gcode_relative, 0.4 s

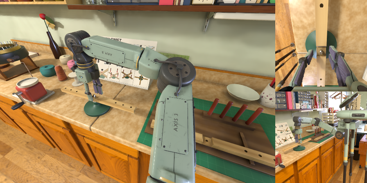R 569 400 91, 0 0 -100, 100 1 0, 49. Base. Camera 236 33 446, 74 30 -61, 38 -93 0

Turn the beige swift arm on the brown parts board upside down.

G91 G1 X-1.1 Y-68.8 Z26.8 A0.0 B0.0 C0.0 S53.8
